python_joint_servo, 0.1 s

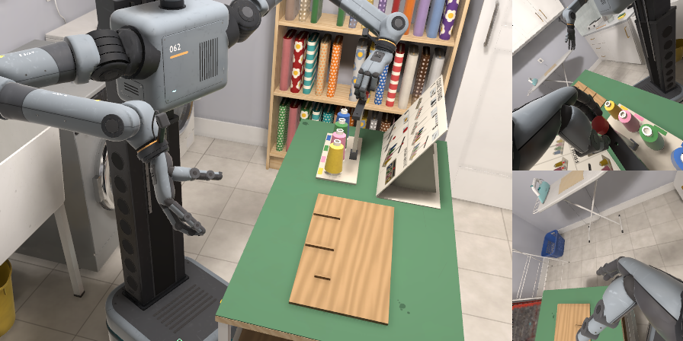R joints -45 85 38 133 -111 49 -40, 457 -287 292, 63 63 -45, 26 -72 -64, 96, tips 17 -13 122, 29 106 123, 6 107 125, -18 107 121. L joints 45 116 -82 86 -25 78 57, 365 510 254, -2 1 -100, -11 99 1, 38, tips 17 -20 123, 26 -74 125, 6 -74 124, -13 -40 66. Torso joints 728. Base. Camera 1055 -881 916, -53 66 -54, 76 65 4
right.servo_j([-0.777, 1.478, 0.666, 2.317, -1.941, 0.851, -0.691])
right.gripper.move(0.096)
right.move_thumb(0.017, -0.013, 0.122)
right.move_index(0.029, 0.106, 0.123)
right.move_middle(0.006, 0.107, 0.125)
right.move_ring(-0.018, 0.107, 0.121)
left.servo_j([0.777, 2.027, -1.432, 1.504, -0.445, 1.356, 0.997])
left.gripper.move(0.038)
left.move_thumb(0.017, -0.020, 0.123)
left.move_index(0.026, -0.074, 0.125)
left.move_middle(0.006, -0.074, 0.124)
left.move_ring(-0.013, -0.040, 0.066)
torso.move(0.728)
base.move(0.000, 0.000, 0.000)

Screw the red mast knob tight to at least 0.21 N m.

right.servo_j([-0.777, 1.479, 0.666, 2.317, -1.941, 0.852, -0.690])
right.move_index(0.029, 0.106, 0.124)
left.servo_j([0.872, 2.166, -1.605, 1.674, -0.301, 1.075, 1.203])
left.gripper.move(0.034)
left.move_thumb(0.016, -0.023, 0.123)
left.move_index(0.026, -0.071, 0.125)
left.move_middle(0.006, -0.071, 0.124)
